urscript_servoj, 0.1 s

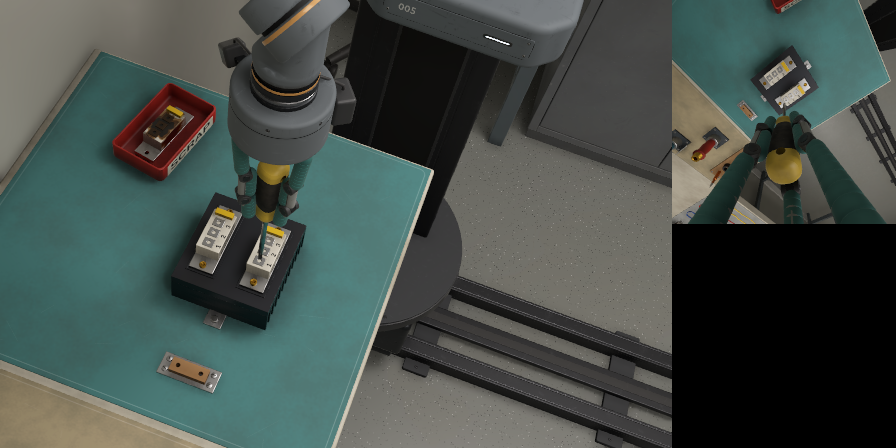R joints 55 -63 32 79 -24 82 -112, 555 -75 1070, -1 0 -100, -99 -11 1, 28. Torso joints 811. Base. Camera 1113 77 1915, -55 -7 -83, -33 93 14
servoj([0.9628, -1.0969, 0.5502, 1.3820, -0.4158, 1.4395, -1.9586])
rq_move(199)
set_torso([0.811])
set_base([0.000, 0.000, 0.0000])

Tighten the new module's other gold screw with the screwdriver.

servoj([0.9284, -1.0568, 0.5671, 1.3613, -0.4195, 1.4427, -2.3760])
rq_move(216)
